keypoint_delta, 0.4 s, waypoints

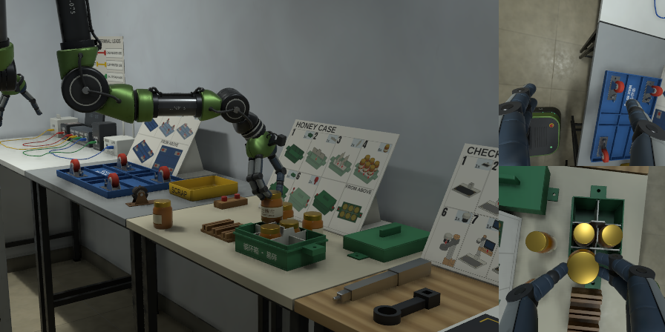R 54 364 1536, 23 94 -24, -66 -3 -75, 37, tips 0 -27 144, 12 27 146, -12 28 147. L -822 258 2262, 2 97 24, 76 -17 63, 126, tips 0 75 145, 12 -74 147, -12 -74 147. Base. Camera 507, 0 19 98, 100 0 0

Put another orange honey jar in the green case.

R500533500490500489510501511t500530487i500475491m500473490 L500500500500500500500500500 B500500500
